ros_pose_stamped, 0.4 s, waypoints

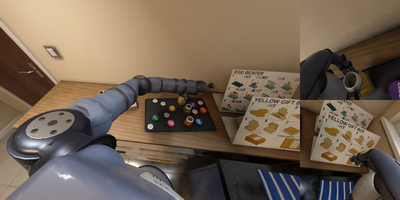R 378 -381 370, 0 0 -100, 100 0 0, 96, tips 15 -12 123, 21 106 124, 4 106 125, -13 107 122, -28 104 102. L 659 107 78, 0 0 -100, -67 -74 0, 38, tips 15 -20 124, 24 -73 125, 6 -74 125, -10 -41 66, -21 -39 59. Base. Head 34 50. Camera 114 42 634, 53 35 -77, 55 -83 0
right_pose: {position: {x: 0.3782, y: -0.3806, z: 0.3699}, orientation: {x: -0.707, y: -0.707, z: 0.000, w: 0.000}}
right_gripper: {position: 0.0960}
right_thumb: {thumb_x: 0.0149, thumb_y: -0.0120, thumb_z: 0.1231}
right_index: {index_x: 0.0211, index_y: 0.1056, index_z: 0.1242}
right_middle: {middle_x: 0.0040, middle_y: 0.1063, middle_z: 0.1253}
right_ring: {ring_x: -0.0125, ring_y: 0.1067, ring_z: 0.1216}
right_little: {little_x: -0.0282, little_y: 0.1044, little_z: 0.1022}
left_pose: {position: {x: 0.6594, y: 0.1065, z: 0.0784}, orientation: {x: -0.933, y: 0.360, z: -0.001, w: 0.002}}
left_gripper: {position: 0.0381}
left_thumb: {thumb_x: 0.0148, thumb_y: -0.0200, thumb_z: 0.1242}
left_index: {index_x: 0.0235, index_y: -0.0726, index_z: 0.1255}
left_middle: {middle_x: 0.0060, middle_y: -0.0737, middle_z: 0.1250}
left_ring: {ring_x: -0.0098, ring_y: -0.0405, ring_z: 0.0664}
left_little: {little_x: -0.0211, little_y: -0.0387, little_z: 0.0594}
base: {forward: 0.0000, left: 0.0000, turn_left: 0.000}
head: {pan: 0.585, tilt: 0.879}

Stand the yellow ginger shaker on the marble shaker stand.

right_pose: {position: {x: 0.3774, y: -0.3814, z: 0.3695}, orientation: {x: -0.707, y: -0.707, z: 0.000, w: 0.000}}
left_pose: {position: {x: 0.6591, y: 0.1073, z: 0.0782}, orientation: {x: -0.933, y: 0.360, z: 0.000, w: 0.004}}
left_gripper: {position: 0.0312}
left_thumb: {thumb_x: 0.0147, thumb_y: -0.0209, thumb_z: 0.1242}
left_index: {index_x: 0.0237, index_y: -0.0696, index_z: 0.1257}
left_middle: {middle_x: 0.0060, middle_y: -0.0671, middle_z: 0.1250}
left_ring: {ring_x: -0.0098, ring_y: -0.0406, ring_z: 0.0665}
left_little: {little_x: -0.0208, little_y: -0.0386, little_z: 0.0594}
base: {forward: 0.0004, left: 0.0000, turn_left: 0.000}
head: {pan: 0.584, tilt: 0.879}
